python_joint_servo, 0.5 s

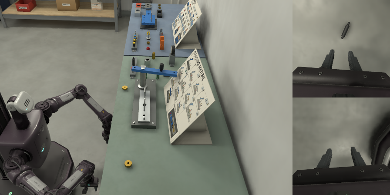R joints 85 37 -104 108 -70 -8 70, 411 -109 213, 0 8 -100, -100 0 0, 50. L joints 87 54 -122 87 -56 0 -1, 466 347 134, 0 0 -100, 83 -56 0, 36. Torso joints 100. Base. Camera 754 -998 1754, 0 77 -64, 100 2 3
right.servo_j([1.482, 0.651, -1.820, 1.887, -1.226, -0.133, 1.215])
right.gripper.move(0.050)
left.servo_j([1.518, 0.951, -2.126, 1.521, -0.972, -0.002, -0.017])
left.gripper.move(0.036)
torso.move(0.100)
base.move(0.000, 0.000, 0.000)

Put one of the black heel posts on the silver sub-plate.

left.servo_j([1.358, 0.760, -2.194, 1.154, -0.787, 0.136, -0.412])
